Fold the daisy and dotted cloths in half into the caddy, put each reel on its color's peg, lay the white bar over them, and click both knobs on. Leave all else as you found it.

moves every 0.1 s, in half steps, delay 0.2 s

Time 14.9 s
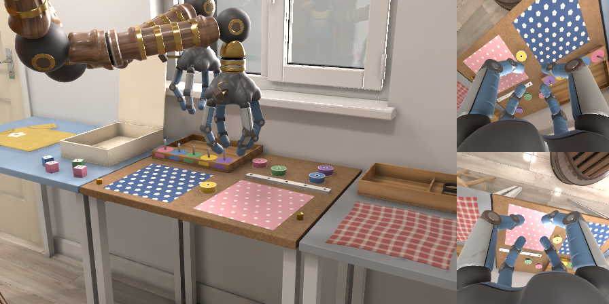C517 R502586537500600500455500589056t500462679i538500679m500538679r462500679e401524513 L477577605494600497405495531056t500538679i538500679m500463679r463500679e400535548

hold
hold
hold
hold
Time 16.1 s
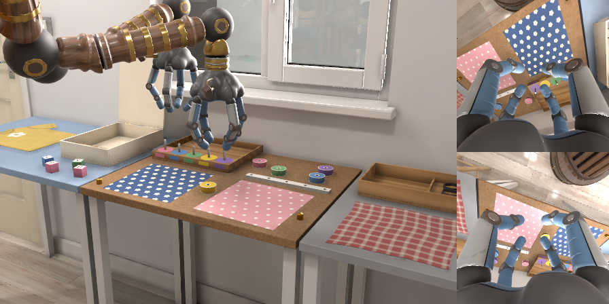C517 R486586553500600500438500578056t500462679i538500679m500538679r462500679e394527507 L447577614495600496401495512056t500538679i538500679m500462679r463500679e385536544

B476481574
B477481572
B478483567
B480485560
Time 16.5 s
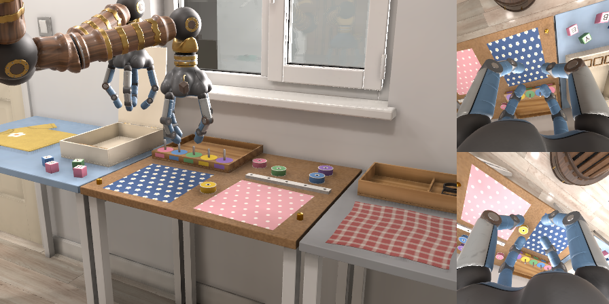C517 R468586564500600500424500565056t500462679i538500679m500538679r462500679e385526501 L418577618496600495400495492056t500538679i538500679m500462679r463500679e369535535

B483488551
B487490539
B492494526
B496497512
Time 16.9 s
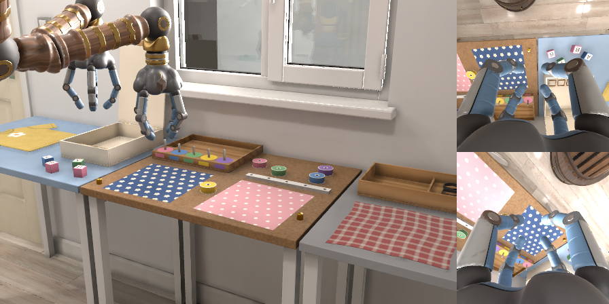C517 R451586571500600500415500552056t500462679i538500679m500538679r462500679e380526496 L393577616497600494403496477056t500538679i538500679m500463679r463500679e358535527

hold
hold
hold
hold
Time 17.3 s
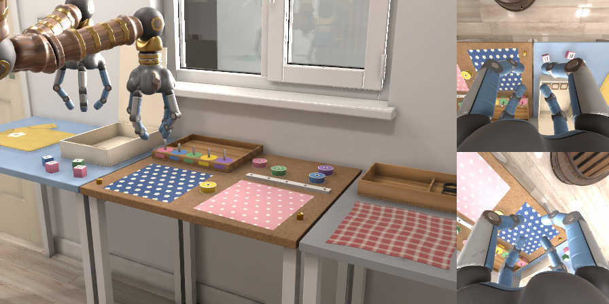C517 R449586572500600500414500550056t500462679i538500679m500538679r462500679e379526495 L391577616497600494403495475056t500538679i538500679m500463679r463500679e357535526

hold
hold
hold
hold
